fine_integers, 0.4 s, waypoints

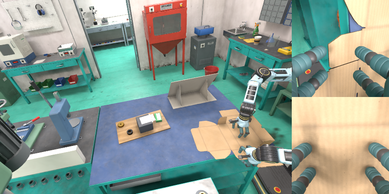R 526 -25 17, 0 0 -100, 3 -100 0, 71, tips 19 -43 131, 19 43 131, -19 43 131, -19 -43 131. L 598 189 49, 2 -50 -86, 4 -86 50, 35, tips 18 26 131, 19 -25 131, -19 -25 131, -19 26 131. Base. Camera 1070 717 936, 9 -81 -58, -99 -2 -13
52579,-2528,1687,31390,495,-39,7056,1913,-4342,13097,1857,4334,13123,-1857,4280,13131,-1857,-4263,13105,59797,18878,4923,26127,539,176,3476,1833,2582,13106,1857,-2513,13092,-1857,-2514,13092,-1857,2591,13091,0,0,0

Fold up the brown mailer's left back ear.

52588,-2551,650,31419,515,-124,6854,1847,-4514,13132,1857,3958,13127,-1857,4275,13224,-1857,-4546,13098,59904,18819,4719,26262,466,180,3431,1838,2528,13111,1857,-2521,13086,-1857,-2505,13098,-1857,2616,13116,-11,38,0
